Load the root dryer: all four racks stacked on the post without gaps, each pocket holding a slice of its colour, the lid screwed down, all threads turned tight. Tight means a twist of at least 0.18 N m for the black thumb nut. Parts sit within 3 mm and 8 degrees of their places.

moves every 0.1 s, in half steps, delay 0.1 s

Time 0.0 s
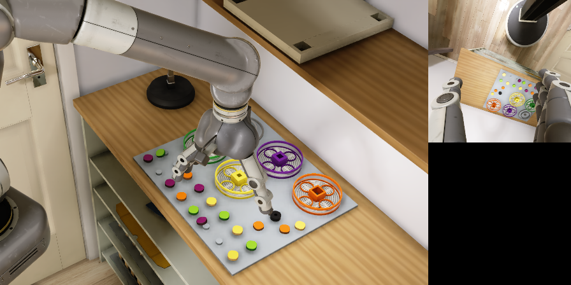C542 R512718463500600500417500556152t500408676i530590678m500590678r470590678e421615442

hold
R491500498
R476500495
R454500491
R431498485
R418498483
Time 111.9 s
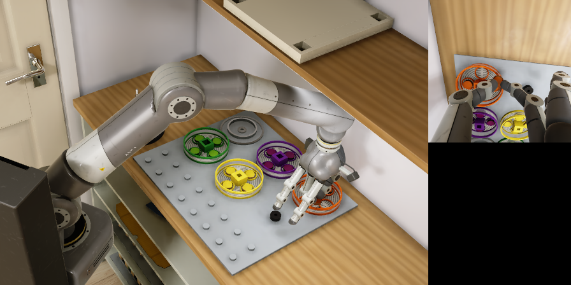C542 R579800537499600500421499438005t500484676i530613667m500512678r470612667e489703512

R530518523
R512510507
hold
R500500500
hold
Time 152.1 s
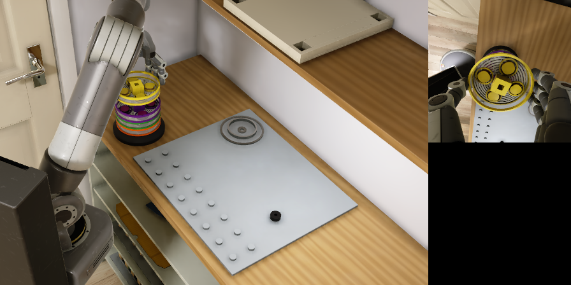C542 R452779621500600500573500568129t500425677i530571679m500578678r470573679e455683526

R498524499
R498524499
R500522500
R500518500
hold
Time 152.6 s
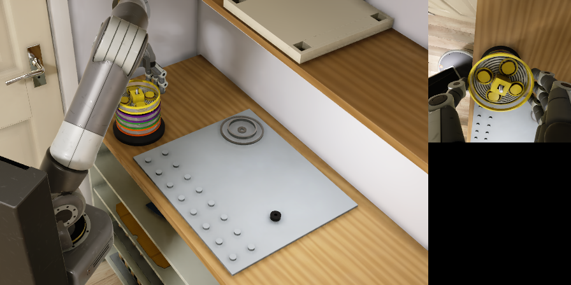C542 R452786621500600500573500569129t500425677i530571679m500578678r470573679e457684528

R501502498
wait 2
R500500500t500507501i500497500m500492501r500496500
Rt500500499i500500501m500500501r500500501
Rt500499500i500502500m500502500r500502500
R501496498t500498500i500503500m500503500r500503500
R504482498t500497501i500504500m500503500r500504500
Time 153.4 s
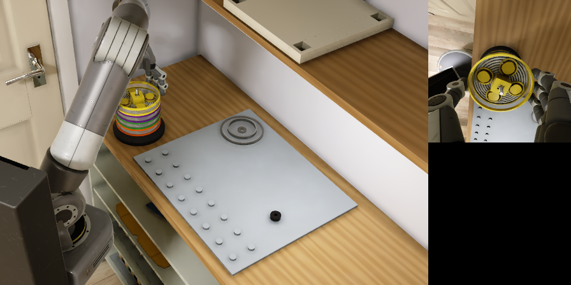C542 R452788621500600500573500569133t500423676i530573680m500579678r470575680e457684528

R514468495500498500500t500493501i500507500m500506500r500507500
R538464486500492500500t500493500i500507499m500503500r500505499e505492476
R564466478500482500500i500506499r500503499e516496469
R582482474500472500500m500498500r500502499
R588502473499468502500m500499500
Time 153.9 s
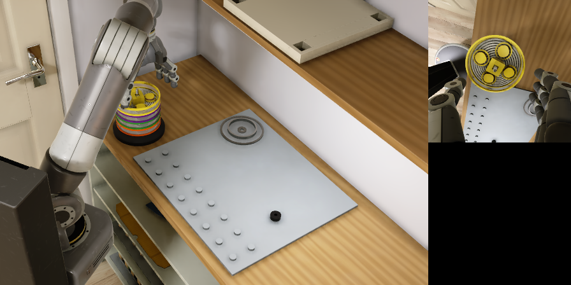C542 R463779617500600500565500576145t500416677i530581679m500584678r470581679e458683523

R589518482499466502500
R589530492500464500500t500505500i500497500m500496500r500497500
R586538499501464498500t500512500i500489500m500488500r500489500
R584544505501464498500m500488500e557540511
R583546510500464500500t500508499i500490499m500489499r500490499e559546515
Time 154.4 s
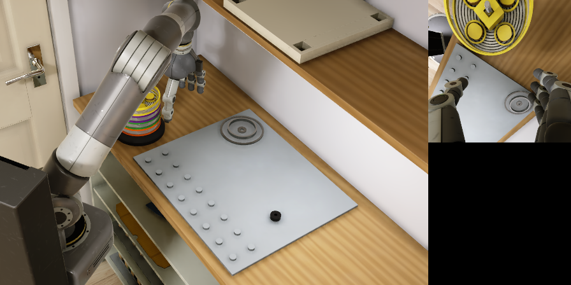C542 R487787614499600500536500593130t500422677i530575679m500575678r470576679e468688520

R583546513500464500500t500505499i500490499m500488500r500490499e552548517
R582540514501464498500t500504499i500489499m500489500r500489499e545548516
R585534514501466498500t500506500i500495500m500494500r500495500e542548517
R589526512501466498500t500508500i500495500m500496500r500495500e540546517
R590522513501464498500i500499500m500499500r500498500e536548519
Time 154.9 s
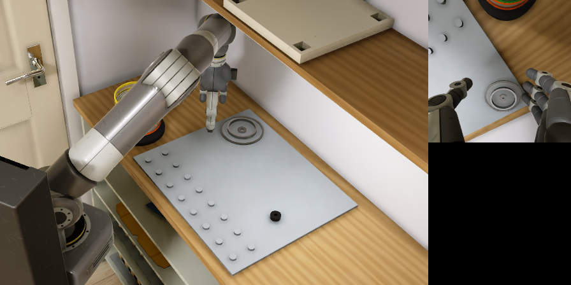C542 R508797617499600500505500600108t500430676i530562678m500561678r470562678e483702525

R588522513501464498500t500505501i500494501m500494501r500493501
R580524513501468498500t500501500i500498500m500499500r500498500
R558526509501476498500t500502500i500499500m500499500
R533524502501484498500t500512500i500494500m500495500r500495500
R513512502502492497500t500503500i500501500m500501500r500501500
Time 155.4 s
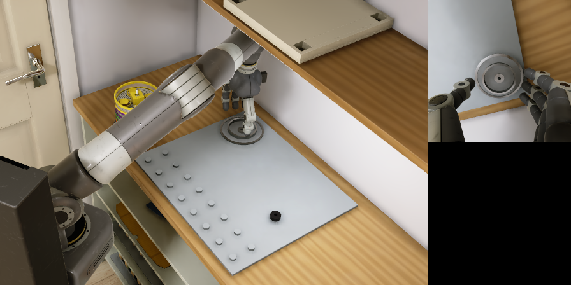C542 R532805620498600500473499596099t500436676i530559678m500558678r470558678e492715531

R502504501
hold
R497498500500500500500
hold
R500500500
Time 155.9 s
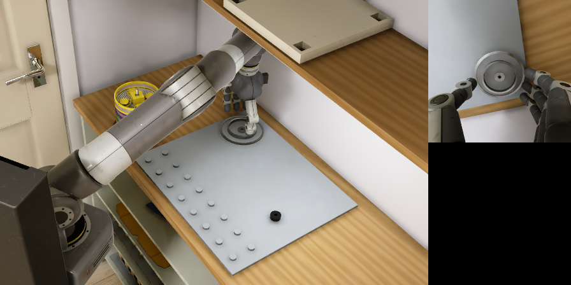C542 R532806620499600501471499596096t500439676i530559678m500559678r470559678e492716531

hold
R500504500
R497508500
R497520500
R500532500
R500530500
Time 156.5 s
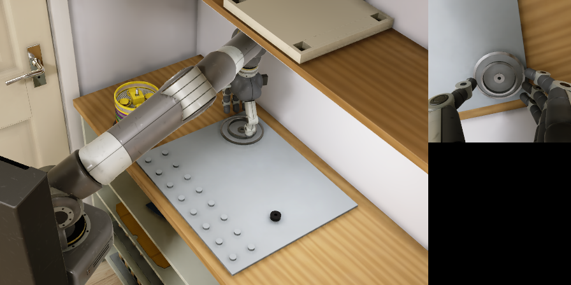C542 R532808620499600501471499596097t500439676i530559678m500559678r470559678e493717532

R500520500t500503500i500496500m500496500r500496500
R500510500t500511500i500489500m500489500r500489500
Rt500503500i500498500m500498500r500498500
R500504500t500509500i500497500m500497500r500496500
R500504500500500500500t500513499i500497500m500495500r500496500
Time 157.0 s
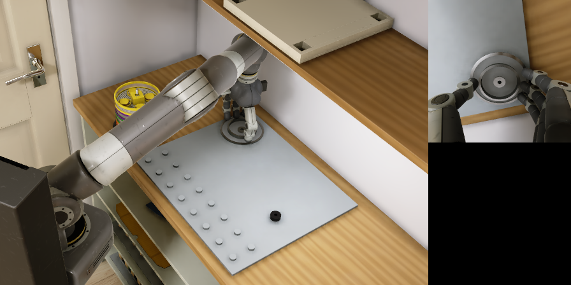C542 R532813620500600501471499596088t500443676i530553678m500554678r470552678e494719532

Rt500514499i500495500m500493500
Rt500515499i500491500m500488500r500492500
Rt500515498i500492499m500485499r500493499
Rt500515499m500484499r500494500
Rt500516498m500483499r500494500
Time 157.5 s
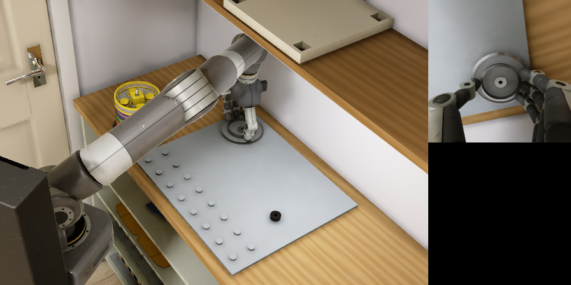C542 R532813620500600501471499596085t500447676i530547678m500555678r470548678e494719532

Ri500497500m500483499
R500500500
R498486499
R495466496500498500500e496488492
R477444488500492500500e488468479
R458432479500484500500e478448469
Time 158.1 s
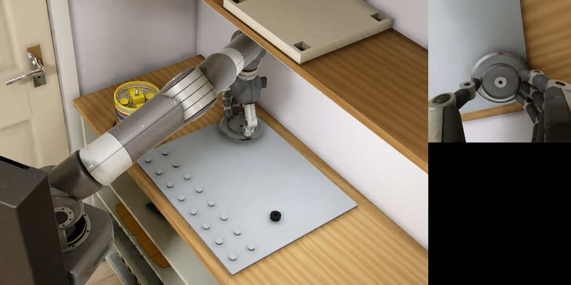C542 R531808620500600501469499595084t500448676i530547678m500555678r470547678e493718531

R440436470500474500500e474442461
R427448467500466500500e474444455
R422458464499464502500e472448454
R419462461499466502500e471450456
R419466461499466502500e468454456
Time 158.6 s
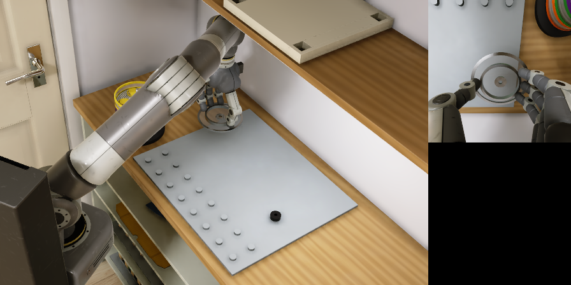C542 R512793611500600501444499583084t500448676i530547678m500555678r470547678e486702519

R419466461499464502500e464456458
R419468461499464502500e463460460
R417468460499464502500e461462458
R417466460499464502500e460464460
R418466463499466502500e459466462
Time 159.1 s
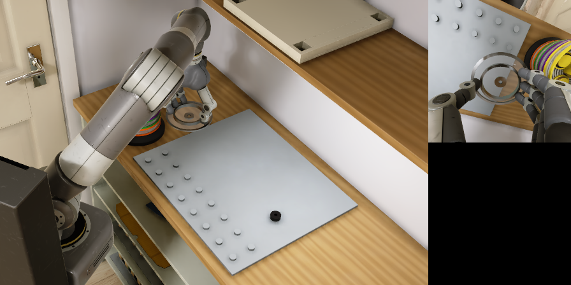C542 R492785601500600501421499561084t500448676i530547678m500555678r470547678e475690507

R416468469499466502500e461472468
R413468479499464502500e467478478
R412472504499464502500
R418476529499466502500
R433484555499466502500
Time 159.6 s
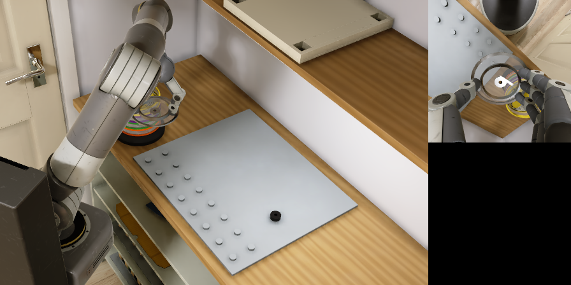C542 R468776595500600501405500531084t500448676i530547678m500555678r470547678e465682500

R449492571499466502500
R461500581500466503500
R470504583502468501500
R481502566500476500500
R488502546500484500500
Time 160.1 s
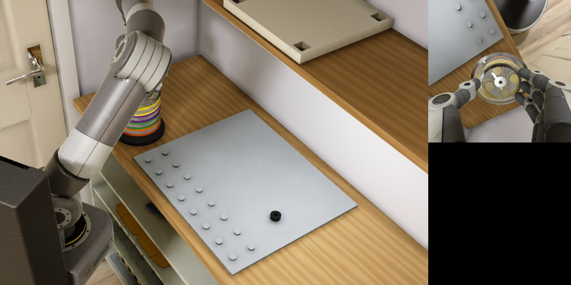C542 R454775617499600499400499496084t500448676i530547678m500555678r470547678e469688519

R495500524503492500500
hold
hold
hold
R503502500
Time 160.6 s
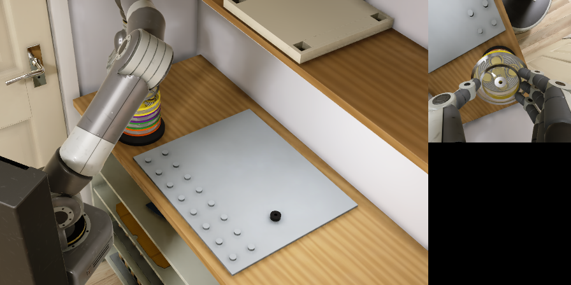C542 R453775621499600500400499491084t500448676i530547678m500555678r470547678e469690525

R504506498
R503508500
R502512501
R500516500e512510504
R498518499
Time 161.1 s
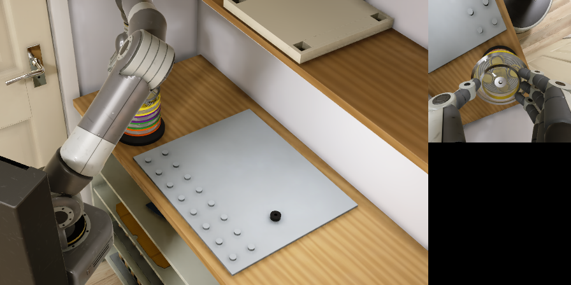C542 R453777621499600500400499491084t500448676i530547678m500555678r470547678e470691525

R501512498
R500502500
hold
hold
R500502500
R500504500
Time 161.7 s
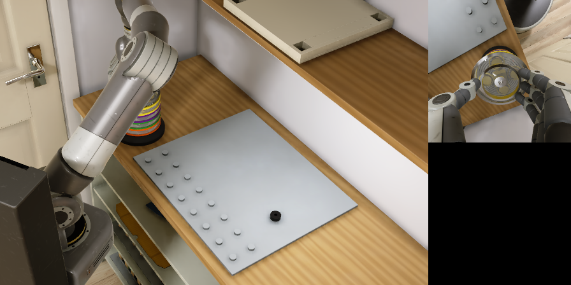C542 R453780621499600500400499491084t500448676i530547678m500555678r470547678e472692526

R500508500
R500510500
hold
hold
hold
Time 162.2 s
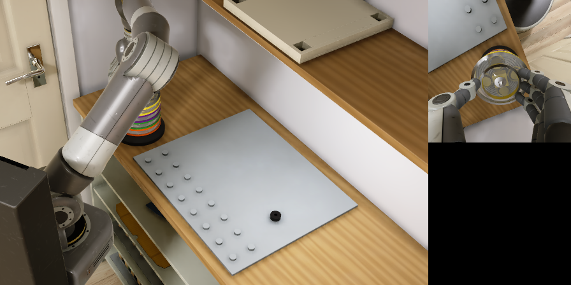C542 R453781621499600500400499491084t500448676i530547678m500555678r470547678e472692526

hold
Rt500508500i500499500m500491500r500497500
Rt500500501i500499500m500499500r500499500
Rt500498500i500502500m500502500r500502500
R500498500t500498500i500503500m500503500r500503500
R500488500t500497499i500505500m500504500r500505500
R500478500t500493500i500511500m500508500r500511500
R500476500t500492500i500512500r500511500
R499480502m500502500
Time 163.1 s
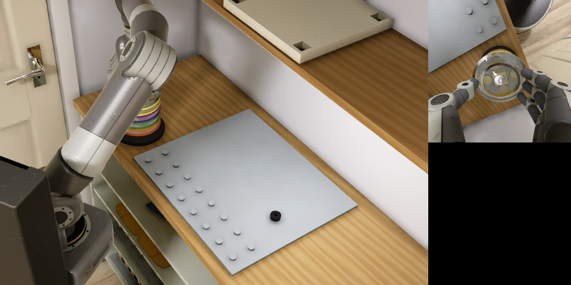C542 R453779621499600500400499491094t500443676i530552678m500560678r470553678e471692526

R500488500m500498500
hold
R500500500
hold
Rr500501500
Rt500495501i500509500m500504501r500510500
Rt500485502i500528498m500513501r500526498
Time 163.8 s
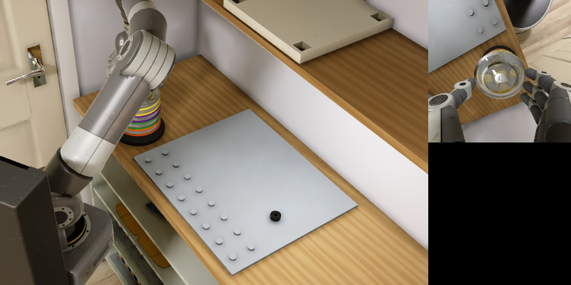C542 R453776621499600500400499491101t500437676i530561678m500561678r470561678e470691525

Rt500477501i500543492m500523501r500547490
Rt500479500i500552481m500524499r500547484
Rt500482497i500536483r500533485
Rt500489498i500520487r500517489
Rt500494499i500508493r500511491
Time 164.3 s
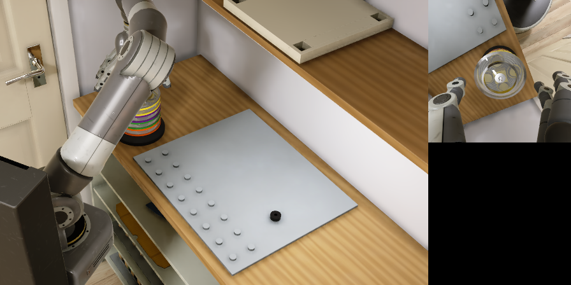C542 R453776621499600500400499491152t500413677i530617663m500589678r470614666e470691525

hold
R500498500t500504500m500496500
R505484496t500513500m500488500
R515472486m500488500
R536476465500502500500t500509499m500489500
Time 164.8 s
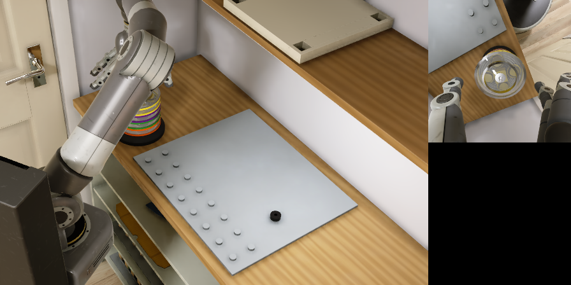C542 R454775621499600500400499491150t500412677i530622660m500585679r470625657e470690525

R559490445500506500500t500508499m500489499e507488440
R571506436499510502500t500507500m500489500
R575516434499514502500t500507500m500489500
R574520435500514500500t500507500m500488500
R572522434500512500500t500507500m500488500
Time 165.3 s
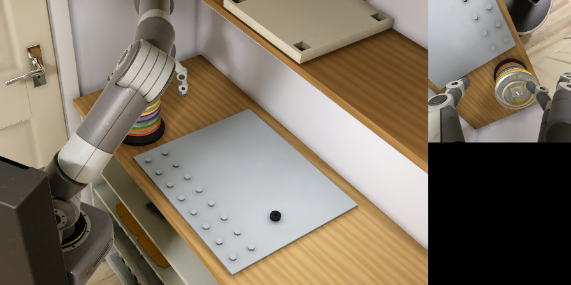C542 R469773606499600500400499499118t500425676i530622660m500567678r470625657e471687509

R572522434499514502500t500508500m500489500e511500446
R572522434497514500500t500508499m500488500e510504447
R572522434498512499500t500509499m500488500e504504451
R572522434500514500500t500509500m500488500e503504452
R572522434500514500500t500509500m500488500e504504455
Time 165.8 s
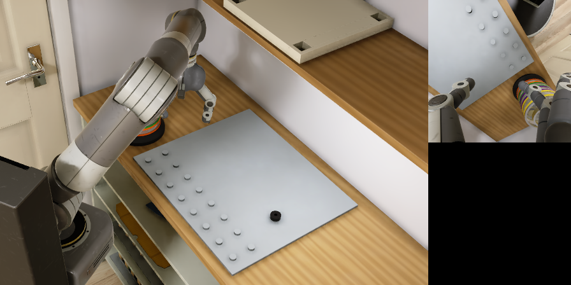C542 R490780588498600501401498511090t500436676i530622660m500549678r470625657e473687493

R573522433498514499500t500510500m500488500e504506458
R574520435498514499500t500510500m500488500
R574522435500514500500t500509500m500495500
R572522434500512500500t500512500m500495500
R572520434500512500500t500512500m500497500
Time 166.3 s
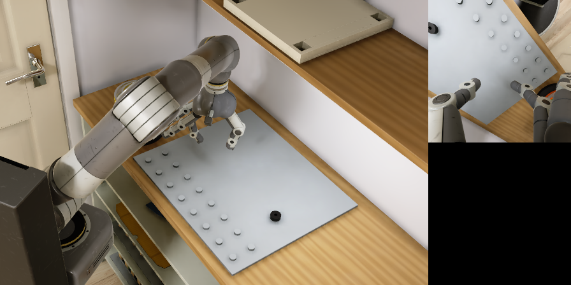C542 R510786569498600501403498525061t500449676i530622660m500533678r470625657e474689481

R572520434498514499500t500512500
R572522434498514499500t500512500e514518471
R574522435500514500500t500503499i500502498m500494498r500499501
R574524435500514500500t500511497i500499500m500480494r500495505
R572526434498514499500t500502500i500503497m500499500r500500501
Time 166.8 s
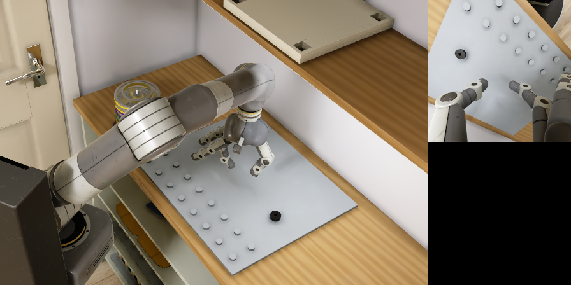C542 R530792550497600501407497537042t500464676i530622660m500529678r470625657e478694472

R570528437498512499500t500511498i500502498m500489497r500497503
R566534439500512500500t500501501i500508493m500511503r500502498e524532478
R558542446500512500500t500500501i500505496e527536478
R540542463498510499500i500505496
R520534483500506497500r500503497
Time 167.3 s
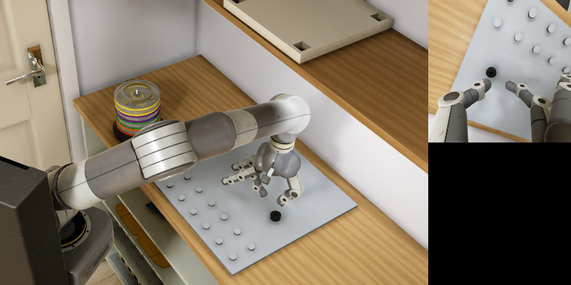C542 R549801533496600502412496548032t500470675i530623659m500525677r470622659e484702466

R505518496i500501499
hold
Ri500502498
hold
R498500499r500504496
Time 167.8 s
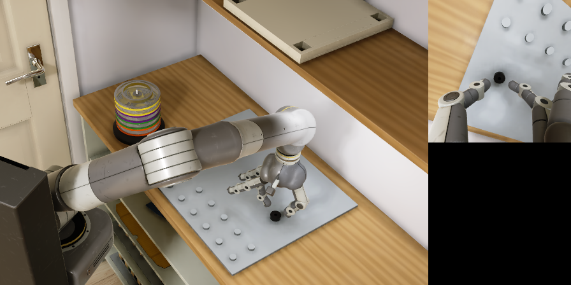C542 R552806531498600502414497550037t500468676i530623658m500529678r470622659e486704466

R498504499
R498508499500502500500
R498520499i500503497
R500530500
R500528500
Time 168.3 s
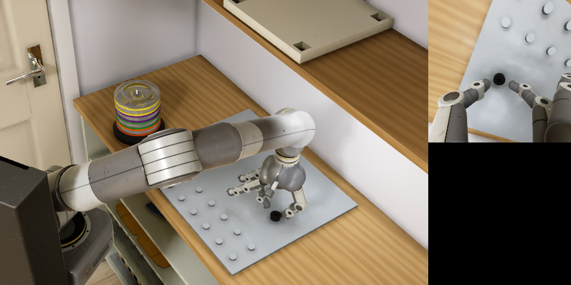C542 R552807530498600502414497551037t500468676i530623659m500529678r470622659e486705465

R500520500t500504500i500502498m500496500r500502498
R499510502t500505500
Rt500505500m500495500
R500500500t500505500m500495500r500503497
Rt500505500m500495500
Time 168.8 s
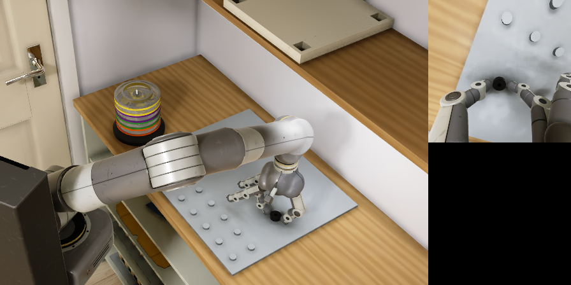C542 R552813530498600502414497551030t500472676i530622660m500526678r470621660e488707465

Rt500503499i500502498m500496499r500503497
Rt500506498i500499500m500491497r500500499
R500496500t500509497i500495504m500486495r500496503
R500482500i500493505r500494505
R498462503500498500500t500509497i500494504m500486495r500494504
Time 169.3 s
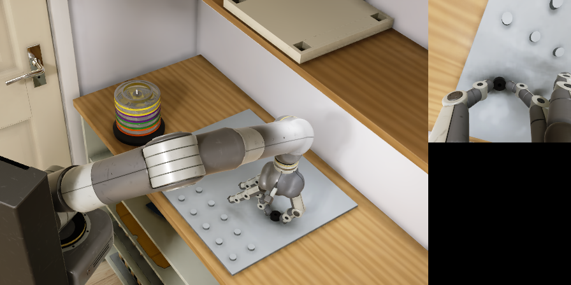C542 R552813530498600502414497551023t500475676i530617664m500522678r470617664e488707465

R486438512500492500500t500509497i500496503r500496503e479476504
R471426526500484500500i500499500r500497502e472468507
R450434543500476500500r500495503e472466514
R437450557499470502500i500501499r500497502e476470519
R429464564499468502500r500497502e482474521
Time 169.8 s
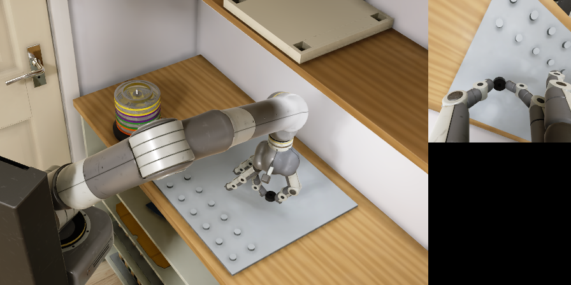C542 R545797536498600502409497541023t500476675i530605672m500522677r470609670e481699467

R424472568500468500500r500496502e484478521
R424476568500470500500r500498501e486482522
R424476568500470500500e491484526
R425478569500468500500r500497501
R427478567502468501500
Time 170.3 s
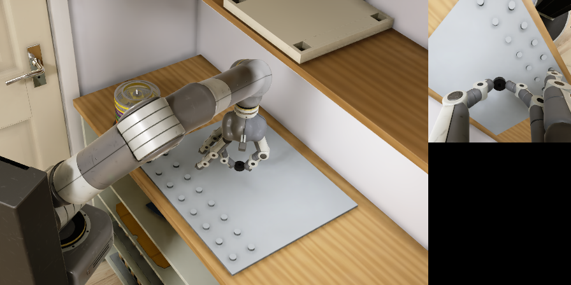C542 R525789555498600500401498511023t500476675i530603673m500522677r470605672e476693474

R427478567500470503500
R425478566499470502500r500495502
R424478568500468500500r500495502e502496534
R424478568502468501500r500495502
R425478566502470501500
